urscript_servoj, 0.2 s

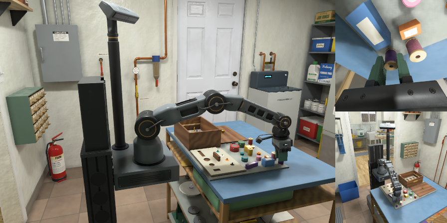R joints 11 65 48 -1 59 8, 694 -132 49, 13 -5 -99, 33 94 0, 25. Torso joints 470. Base. Camera -107 -965 561, 25 93 -26, 96 -26 -1
servoj([0.2000, 1.1309, 0.8451, -0.0226, 1.0296, 0.1441])
rq_move(186)
set_torso([0.470])
set_base([0.000, 0.000, 0.0000])

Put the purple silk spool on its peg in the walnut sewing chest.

rq_move(255)
set_base([0.000, 0.000, 0.0002])
